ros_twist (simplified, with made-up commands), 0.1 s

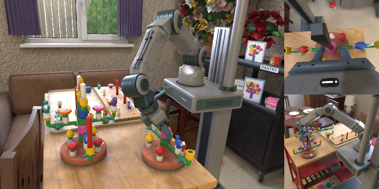R 409 418 109, -55 -5 -83, -8 100 -1, 50. Base. Camera 741 1062 493, -33 -89 -32, -94 33 4

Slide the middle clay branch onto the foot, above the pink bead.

twist: {linear: {x: 0.000, y: -0.003, z: 0.103}, angular: {x: 0.00, y: 0.00, z: 0.00}}
gripper: {position: 0.050}
cmd_vel: {linear: {x: 0.000, y: 0.000}, angular: {z: 0.00}}
